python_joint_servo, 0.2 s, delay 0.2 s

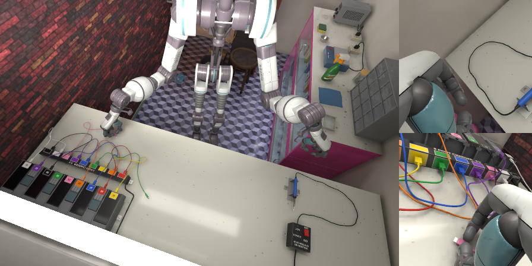R joints 2 14 34 111 6 -73 22, 480 -614 5, 14 2 -99, 66 -75 8, 0, tips 27 43 133, 27 69 136, 9 56 79. L joints 30 18 9 111 -15 -111 39, 621 483 201, 0 1 -100, -50 -87 -1, 3, tips 24 -41 133, 27 -75 135, 9 -55 93. Torso joints 568. Base. Camera 1072 -109 1102, -50 2 -86, -4 100 5
right.servo_j([0.027, 0.239, 0.594, 1.940, 0.111, -1.268, 0.390])
right.gripper.move(0.000)
right.move_thumb(0.027, 0.043, 0.133)
right.move_index(0.027, 0.069, 0.136)
right.move_middle(0.009, 0.056, 0.079)
left.servo_j([0.525, 0.321, 0.157, 1.940, -0.257, -1.929, 0.675])
left.gripper.move(0.003)
left.move_thumb(0.024, -0.041, 0.133)
left.move_index(0.027, -0.075, 0.135)
left.move_middle(0.009, -0.055, 0.093)
torso.move(0.568)
base.move(0.000, 0.000, 0.000)

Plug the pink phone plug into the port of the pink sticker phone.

right.servo_j([0.027, 0.238, 0.593, 1.938, 0.110, -1.266, 0.391])
right.gripper.move(0.001)
right.move_thumb(0.027, 0.042, 0.133)
right.move_index(0.027, 0.070, 0.136)
left.move_thumb(0.024, -0.042, 0.134)
left.move_index(0.027, -0.075, 0.136)
left.move_middle(0.009, -0.055, 0.094)
